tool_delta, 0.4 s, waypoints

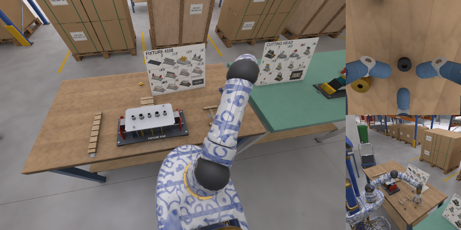R 384 683 586, 1 100 -1, 25 0 97, 34, tips 0 -25 132, 22 13 132, -22 13 132. Base. Camera 714, 0 83 55, 100 0 0

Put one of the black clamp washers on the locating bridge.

R502501534500501500501t500500500i500500500m500500500
